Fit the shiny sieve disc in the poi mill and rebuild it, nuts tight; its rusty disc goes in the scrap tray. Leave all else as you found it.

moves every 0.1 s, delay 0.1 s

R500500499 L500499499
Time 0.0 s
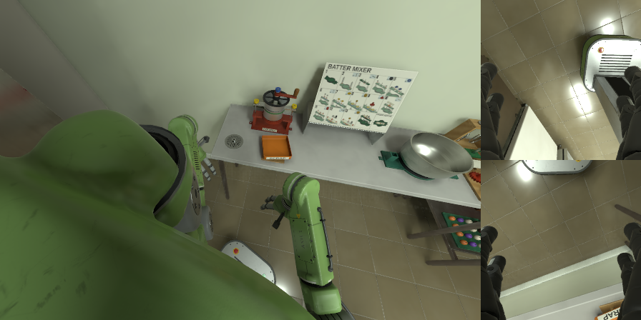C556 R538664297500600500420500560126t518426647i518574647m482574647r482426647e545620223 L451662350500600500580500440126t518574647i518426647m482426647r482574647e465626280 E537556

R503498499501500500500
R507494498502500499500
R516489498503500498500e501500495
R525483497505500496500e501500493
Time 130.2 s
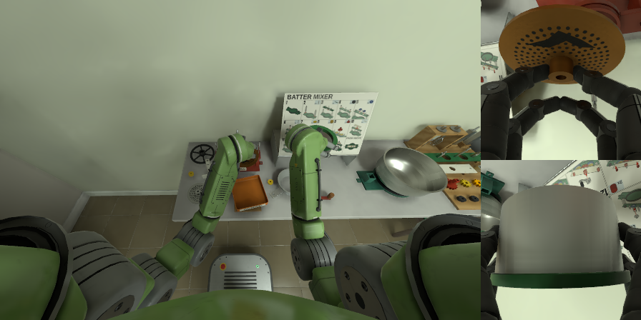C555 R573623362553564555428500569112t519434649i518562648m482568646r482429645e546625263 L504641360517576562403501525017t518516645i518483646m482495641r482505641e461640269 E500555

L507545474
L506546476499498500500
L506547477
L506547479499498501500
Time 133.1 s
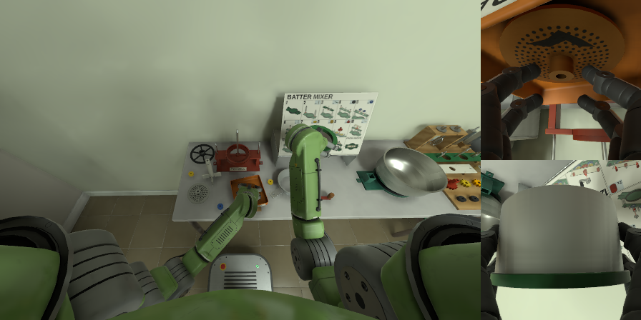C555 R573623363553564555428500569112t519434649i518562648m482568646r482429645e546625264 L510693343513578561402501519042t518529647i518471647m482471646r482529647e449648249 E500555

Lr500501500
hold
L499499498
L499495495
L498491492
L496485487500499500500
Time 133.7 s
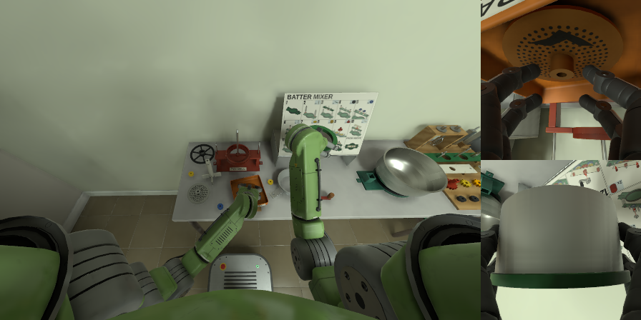C555 R573624362553564555428500569112t519434649i518562648m482568646r482429645e546625264 L509690341513578561402501519043t518530647i518471647m482471646r482529647e448648248 E500555

L492481484499498500500
L481482486498495500500
L470485490497492500500
L459490495497489500500
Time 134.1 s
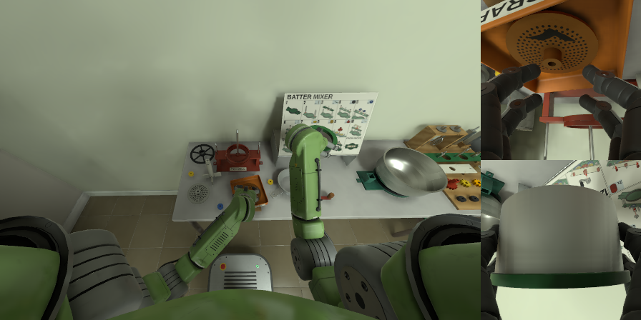C555 R573623363553564555428500569112t519434649i518562648m482568646r482429645e546625264 L502684336508580560401502512043t518530647i518471647m482471646r482529647e444647244 E500555

L452494498498488501500
L449498499498488501500
L448500500499487501500
L449503500500487501500
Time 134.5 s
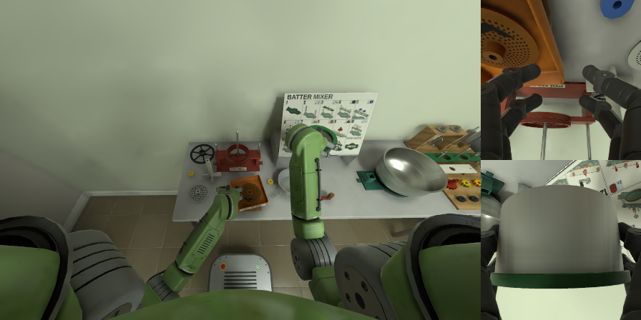C555 R573623363553564555428500569112t519434649i518562648m482568646r482429645e546625264 L477682336496581558400501491043t518530647i518471647m482471646r482529647e440646236 E500555

L449505500501487501500
L449507500502486502500
L450507499502487502500
L455506499502489501500
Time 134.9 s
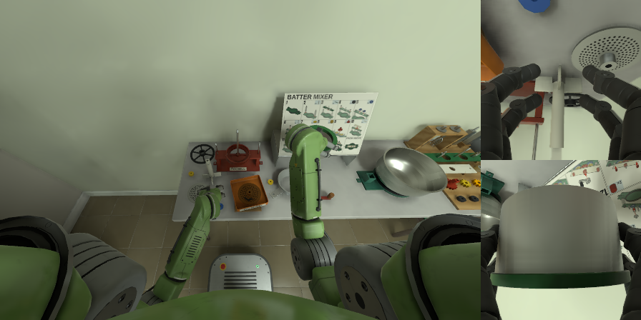C555 R573623363553564555428500569112t519434649i518562648m482568646r482429645e546625264 L458685336486581557403500475043t518530647i518471647m482471646r482529647e441645228 E500555

L462505500503490501500
L473504500502493501500
L484502499501495501500
L493500499
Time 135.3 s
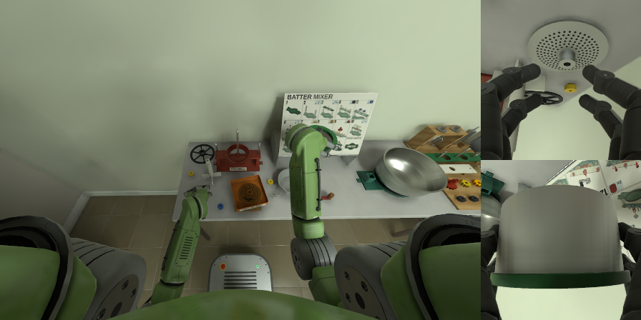C555 R573623363553564555428500569112t519434649i518562648m482568646r482429645e546625264 L445687336479579557407501464043t518530647i518471647m482471646r482529647e444644225 E500555

hold
L499499499
hold
L499500499
Rt498536502r501527506 L498503502
L497507506
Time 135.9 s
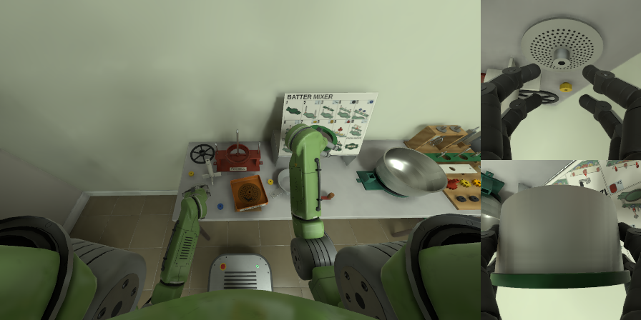C555 R573623363553564555428500569112t519434649i518562648m482568646r482429645e546625264 L444687337478579557407500464043t518530647i518471647m482471646r482529647e444644225 E500555

L495512512
L494517515
L494516514
L495514512
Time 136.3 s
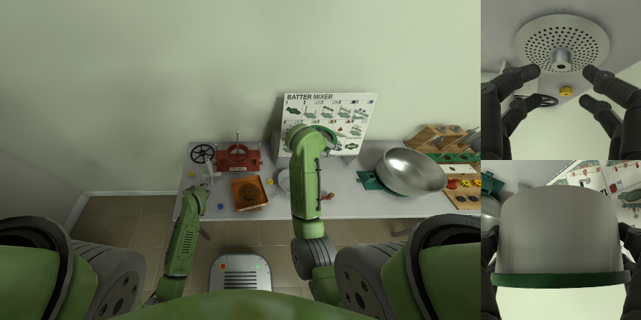C555 R573623363553564555428500569112t519434649i518562648m482568646r482429645e546625264 L442693342478579557407500464043t518530647i518471647m482471646r482529647e446646230 E500555

L495510509
L497508505
L498504502
hold
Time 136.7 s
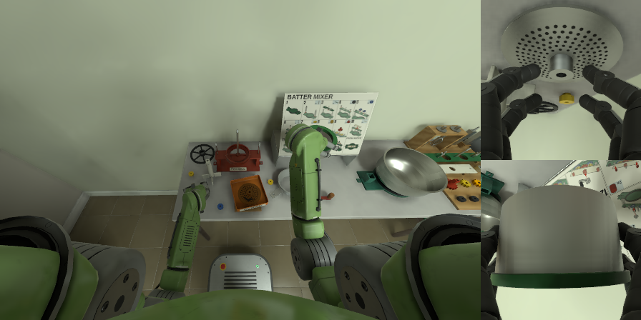C555 R573623363553564555428500569112t519434649i518562648m482568646r482429645e546625264 L440698346478579557407500464043t518530647i518471647m482471646r482529647e447647233 E500555

L500499499
Lt500496500i500503500m500502500r500497500
Lt500491500i500509500m500508500r500491500
Lt500487500i500512500m500512500r500488500
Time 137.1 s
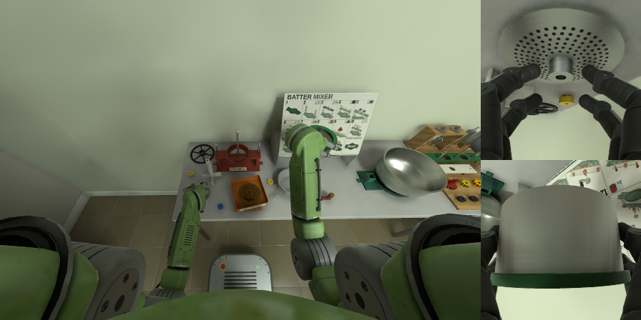C555 R573623363553564555428500569112t519434649i518562648m482568646r482429645e546625264 L440698346478579557407500464032t518524647i518475647m482475646r482525647e447647233 E500555

Lt500487500i500512500m500512500r500488500
Lt500494500i500506500m500510500r500493500
Lt500499499i500501500m500505500r500495500
Lt500493497i500509497m500505498r500494498
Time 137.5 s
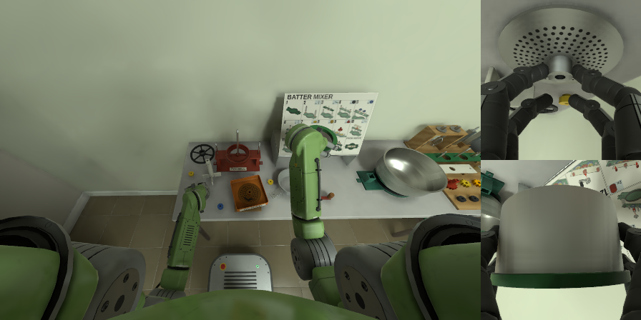C555 R573623363553564555428500569112t519434649i518562648m482568646r482429645e546625264 L440698346478579557407500464021t518518648i518480648m482485647r482516647e447647233 E500555

Lt500482493i500524490m500518492r500480491
Lt500473487i500536481m500530483r500469482
Lt500470484i500540476m500531480r500469480
Lt500472486i500540477m500524485r500476485
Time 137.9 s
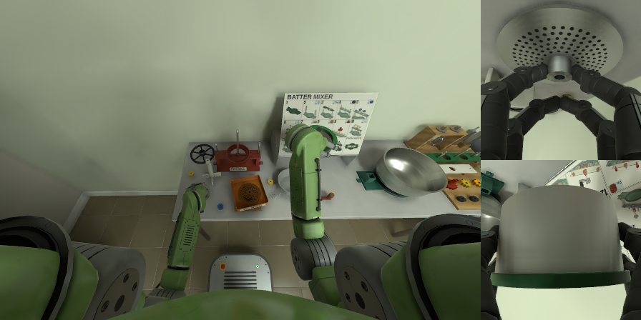C555 R573623363553564555428500569112t519434649i518562648m482568646r482429645e546625264 L440698346478579557407500464017t518515646i518482647m482495642r482505642e447647233 E500555

Lt500474487i500537480m500522487r500478487
Lt500476488i500536481m500521488r500479488
L500496499i500535482m500519489r500480489
L500492499t500477489i500534483r500481490
L500488499m500518490r500482490
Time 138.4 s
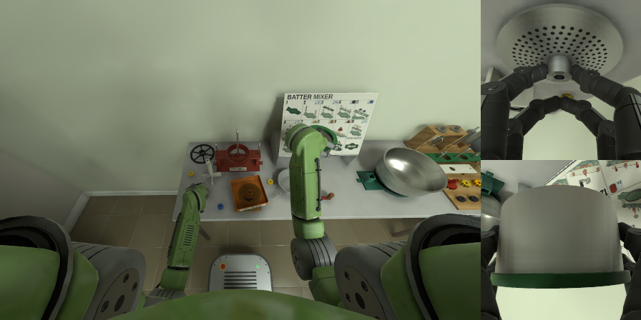C555 R573623363553564555428500569112t519434649i518562648m482568646r482429645e546625264 L440696346478579558407500464017t518515647i518482647m482495642r482505642e447647233 E500555

L500487499t500478489i500533483
L500487499t500478490i500533484m500517491
L500490499i500532484r500483491
L500495499
